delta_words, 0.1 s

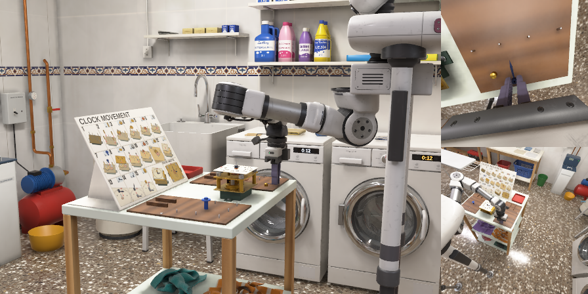R 190 389 1697, -1 100 1, 41 0 91, 11. Base. Camera 403, 0 16 99, 100 0 0

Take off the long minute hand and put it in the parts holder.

R open 13 B500500500
